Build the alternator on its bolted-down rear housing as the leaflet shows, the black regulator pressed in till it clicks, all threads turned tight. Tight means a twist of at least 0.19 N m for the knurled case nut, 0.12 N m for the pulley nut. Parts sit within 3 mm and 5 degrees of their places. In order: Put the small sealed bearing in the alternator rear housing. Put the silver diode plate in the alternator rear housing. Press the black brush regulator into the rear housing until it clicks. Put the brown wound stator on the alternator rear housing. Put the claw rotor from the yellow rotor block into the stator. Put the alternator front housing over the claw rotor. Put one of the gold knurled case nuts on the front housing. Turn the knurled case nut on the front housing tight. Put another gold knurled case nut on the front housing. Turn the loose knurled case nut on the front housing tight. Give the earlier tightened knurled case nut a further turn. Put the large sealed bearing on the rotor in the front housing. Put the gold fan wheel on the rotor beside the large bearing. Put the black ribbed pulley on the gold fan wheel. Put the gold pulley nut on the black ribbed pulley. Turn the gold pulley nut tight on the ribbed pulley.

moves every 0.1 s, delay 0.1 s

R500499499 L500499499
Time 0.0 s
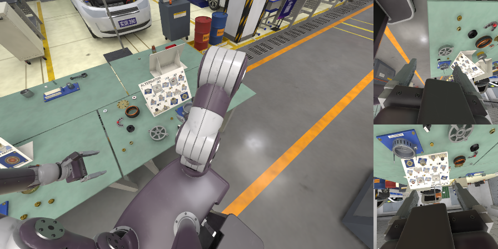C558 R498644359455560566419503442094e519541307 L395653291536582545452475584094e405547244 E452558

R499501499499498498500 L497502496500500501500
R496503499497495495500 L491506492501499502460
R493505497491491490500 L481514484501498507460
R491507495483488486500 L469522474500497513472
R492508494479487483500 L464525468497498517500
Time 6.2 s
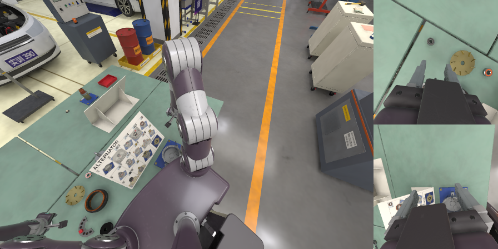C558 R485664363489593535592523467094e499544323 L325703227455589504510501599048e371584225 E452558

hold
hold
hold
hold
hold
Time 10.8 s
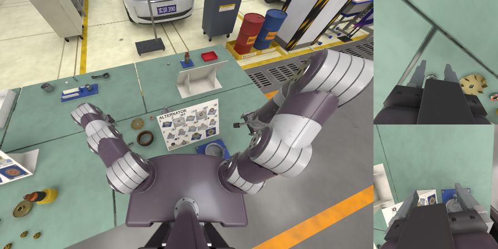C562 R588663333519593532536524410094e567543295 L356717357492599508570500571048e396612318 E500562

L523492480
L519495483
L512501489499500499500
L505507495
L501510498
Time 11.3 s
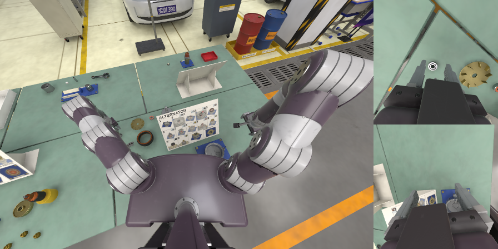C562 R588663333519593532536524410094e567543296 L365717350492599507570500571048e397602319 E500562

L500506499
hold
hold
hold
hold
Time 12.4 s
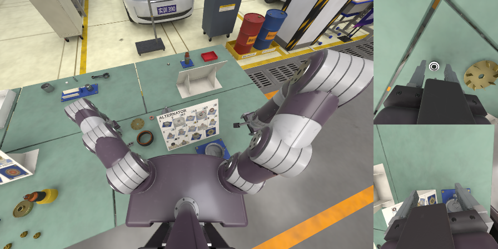C562 R588663333519593532536524410094e567543296 L367723347493599507571500570048e396606319 E500562

L502511496
L501505499
hold
hold
L500499499501500500460
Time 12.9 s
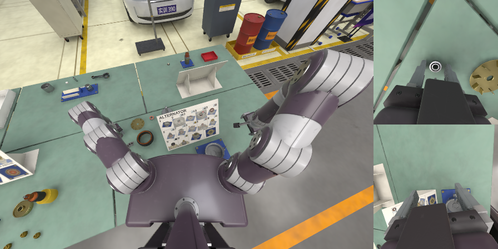C562 R588663333519593532536524410094e567543296 L368728345492599507571500570048e396609318 E500562

L500499499501500500460
L501499499500500500464
hold
hold
hold
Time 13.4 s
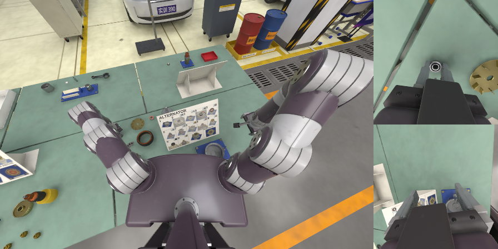C562 R588663333519593532536524410094e567543296 L368728345492599508571500570030e396609318 E500562

L501493499
L503486499
L512483499501502501500
L524483498504505503500
L535479498508507508500
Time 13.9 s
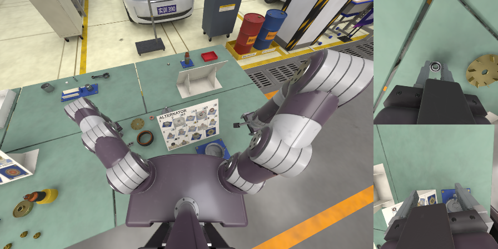C562 R588663333519593532536524410094e567543296 L372723345491599510573500569030e397603319 E500562

L543474498512509512500
L550471496513511510500
L555469494510512507500
L556471493505513503500
L558472494501515500500
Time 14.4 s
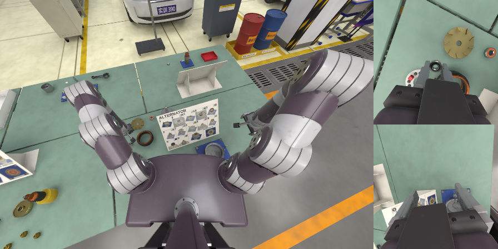C562 R588663333519593532536524410094e567543296 L400706343479593531586502552030e412583325 E500562

L556474494500516499500
L552477493500516500500
L540482493500512500500
L526488494500508499500
L512494497
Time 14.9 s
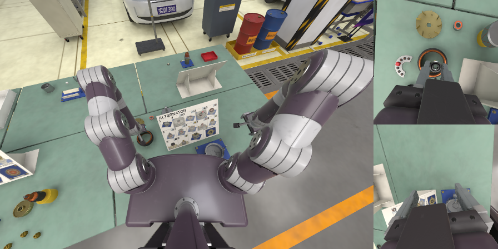C562 R588663333519593532536524410094e566543296 L423695340486592535595503530030e428573328 E500562

L503499498
hold
hold
hold
hold
hold
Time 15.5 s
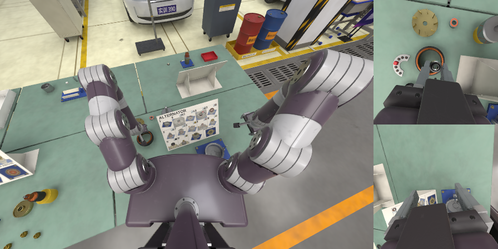C562 R588663333519593532536524410094e567543296 L424695340487593535596502529030e429573328 E500562

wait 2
B499498501
B496492506
B491483513
B486473521
B482464528
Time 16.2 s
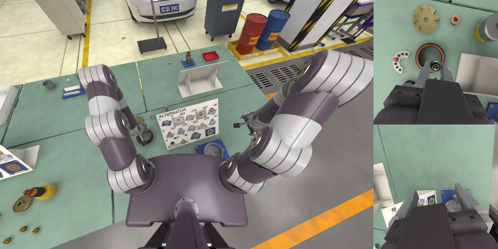C562 R589662332519593532537523410094e569543294 L425695339488593535596502529030e431573326 E500562

B478455535
B475449539
B474445542
B473442545
L500500500 B472440546
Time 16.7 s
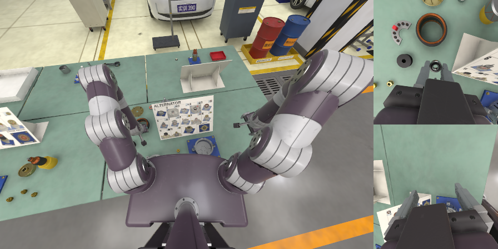C562 R588662333519593532536524410094e567543296 L425695340487593535596502529030e429573328 E500562

B472442544
B473445542
B476450539
B479457533
B482464527
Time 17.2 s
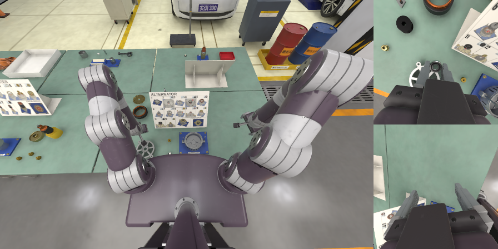C562 R588663333519593532536524410094e564543297 L424695340487592536596502529030e426573331 E500562

B487474520
B492484513
hold
hold
L499501501 B500500500
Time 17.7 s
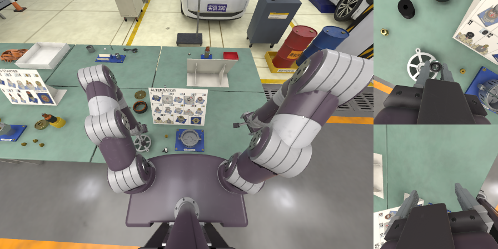C562 R588663333519593532537524410094e566543296 L424695340487593535596502529030e428573328 E500562

L508500501500503500500
L519499502500507500500
L535500504500512500500
L549501506500517500500
L557500507500521500500
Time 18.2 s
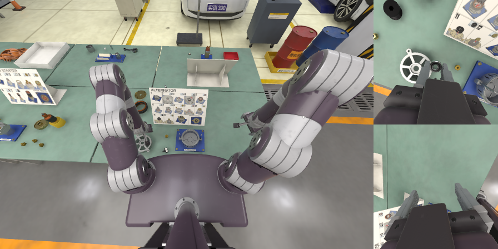C562 R588663333519593532536524410094e567543296 L438696342493593537599503512030e441574331 E500562

L562498508500523500500
L563496509501523499500
L563495509501523499500
L563496508501522499500
L563499506499521500500
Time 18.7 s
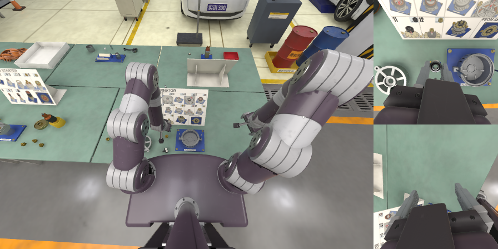C562 R588663333519593532536524410094e566543296 L472695347507592537596504471030e469572329 E500562

L561506498493520502500
L557512490486519504500
L551518481484518506500
L543522475485517506500
L529520477490512504500
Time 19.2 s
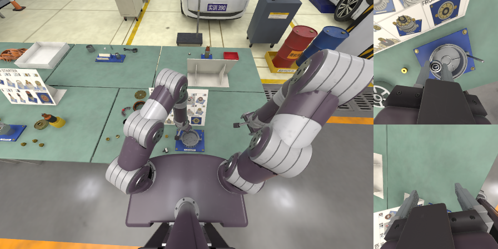C562 R588663333519593532536524410094e566543295 L502703341508599513580501440030e491577323 E500562

L515516483495507502500
L506515490
L500513496500501500500
L499507499
hold
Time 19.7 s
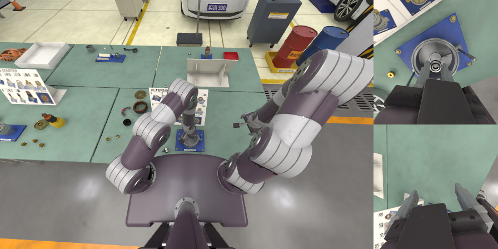C562 R588663333519593532536524410094e566543296 L506710337507599508575500434030e497584323 E500562

L499500499
hold
L499499499
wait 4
L498499499
hold
